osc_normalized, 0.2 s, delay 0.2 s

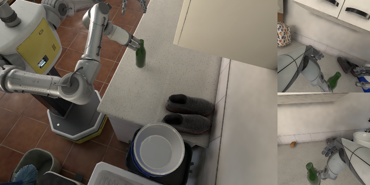R 544 207 1172, 22 56 -80, 93 -37 0, 57, tips 13 14 134, 25 87 136, 6 88 136, -11 88 131. L 486 387 1204, 37 -72 -59, -89 -46 0, 104, tips 9 10 133, 25 -112 135, 7 -113 135, -11 -113 131. Camera 787 -420 1856, -14 44 -88, 95 32 1

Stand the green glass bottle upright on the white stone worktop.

[0.001, 0.002, -0.001, 0.000, 0.000, 0.000, -0.53, -0.002, -0.013, 0.000, 0.000, 0.008, 0.000, 0.000, 0.008, 0.000, 0.000, 0.008, 0.000, 0.000, 0.000, 0.000, 0.000, 0.000, 0.000, -1.00, 0.000, 0.000, 0.000, 0.000, 0.000, 0.000, 0.000, 0.000, 0.000, 0.000, 0.000, 0.000]
